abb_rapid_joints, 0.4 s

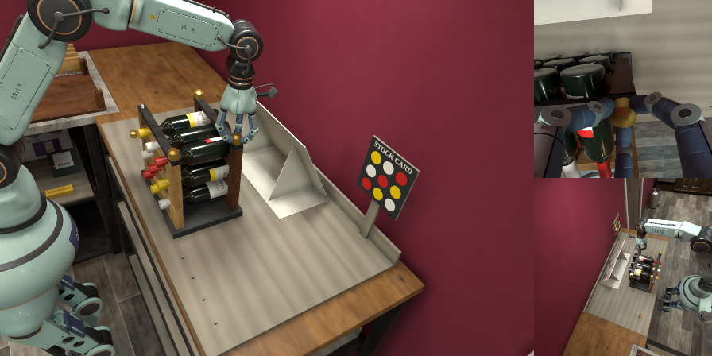R joints 15 23 79 1 73 110, 522 -134 296, 0 0 -100, -57 -82 0, 20, tips 0 -18 145, 18 6 145, -15 10 145. Torso joints 311. Base. Camera 121 -854 868, 44 62 -65, 86 -50 11
MoveAbsJ [14.7,23.1,78.9,1.2,73.1,109.7], vmax, fine, tool0;
g_MoveTo 20.2;
Set_thumb [0.0,-17.9,145.4];
Set_index [17.7,5.7,145.1];
Set_middle [-14.7,10.0,144.7];
Set_torso [311.1];
Set_base [0.0,0.0,0.0];

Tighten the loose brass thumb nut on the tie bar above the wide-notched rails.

MoveAbsJ [14.7,23.0,78.5,1.3,73.8,110.0], vmax, fine, tool0;
g_MoveTo 42.3;
Set_thumb [0.0,-30.6,146.1];
Set_index [27.6,13.8,146.0];
Set_middle [-26.1,15.7,145.7];
Set_base [0.0,-0.1,0.0];
